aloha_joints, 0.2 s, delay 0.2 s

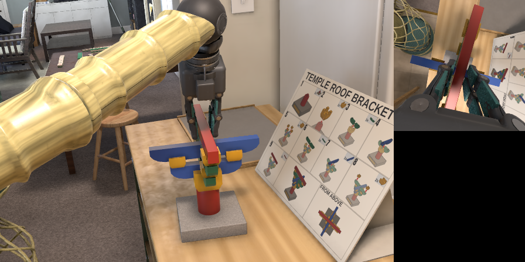R joints 102 75 91 116 110 86 -38, 625 -359 236, 4 31 -95, 99 -17 -1, 28. Torso joints 642. Camera 401 -1163 560, 23 90 -38, 96 -28 -7
[1.781, 1.306, 1.592, 2.016, 1.920, 1.507, -0.667, 0.25, 0.642]

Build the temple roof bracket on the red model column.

[1.803, 1.299, 1.600, 2.007, 1.938, 1.527, -0.660, 0.25, 0.642]
